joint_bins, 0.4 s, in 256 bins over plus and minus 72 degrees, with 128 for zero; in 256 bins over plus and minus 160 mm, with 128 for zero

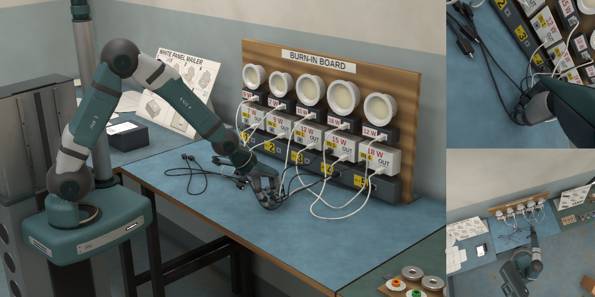R joints -60 23 119 -1 -22, 328 461 15, 24 -5 -97, 22 98 0, 0, tips 16 40 124, 16 55 125, 6 44 75. Torso joints 473. Base. Camera 1330 -669 802, -67 64 -38, 71 71 -5

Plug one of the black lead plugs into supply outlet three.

135 131 123 131 128 0 128 128 128 128 128 128 128 128 128 128 128 128 128
